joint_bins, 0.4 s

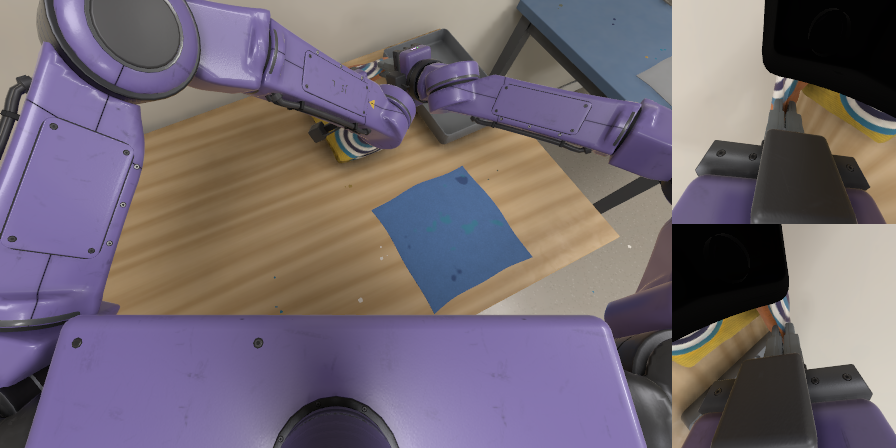R joints 84 47 80 102 -142 -38 -15, 653 -105 160, 78 38 -50, 45 22 86, 6. L joints 116 -12 44 86 -86 -89 67, 596 7 160, 77 39 -50, -45 -22 -86, 6. Torso joints 742. Base. Head 0 68. Camera 107 0 652, 37 0 -93, 0 -100 0

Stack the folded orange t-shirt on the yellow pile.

108 141 132 142 96 128 144 14 104 128 139 129 119 99 150 14 128 128 128 128 128 128
